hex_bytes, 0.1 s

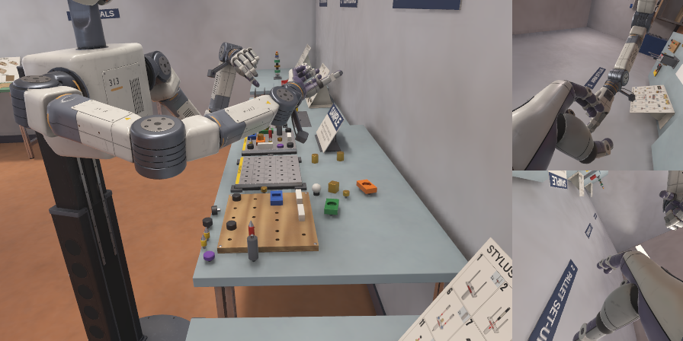R 181 179 1066, 86 -36 37, -33 16 93, 96, tips 15 -12 123, 23 106 124, 6 106 125, -10 40 66, -21 39 60. L -18 212 1245, 56 59 -58, 16 61 78, 42, tips 15 -18 124, 24 -75 125, 7 -75 125, -10 -40 66, -21 -39 59. Base. Camera 589, -2 39 92, 100 5 0

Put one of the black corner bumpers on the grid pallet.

8508487E787398E8A20008008008008008008008008008008008008008008008008008008008008008008F2800800800800800800800800800800800800800800800800800800
